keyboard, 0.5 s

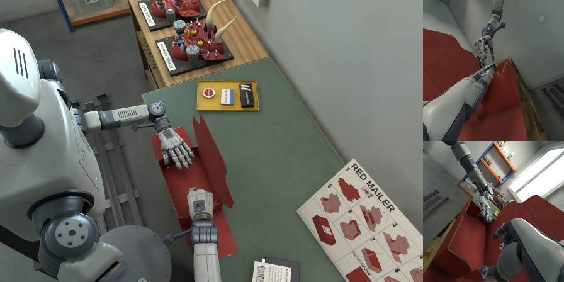R -42 1057 426, 7 93 36, -22 -34 92, 40, tips 15 9 124, 15 84 125, 6 44 74, -10 41 65, -21 39 59. L -144 1171 633, 19 80 -57, -49 58 66, 31, tips 57 -103 74, 27 -144 96, 4 -153 102, -17 -145 98, -40 -123 84. Camera 1181, 0 84 54, 100 0 0

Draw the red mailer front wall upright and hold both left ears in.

R> d2 r3 s14 i2 q3 j2 x1 ring 0 -1 0 L> z2 thumb -2 0 0 little 1 1 2
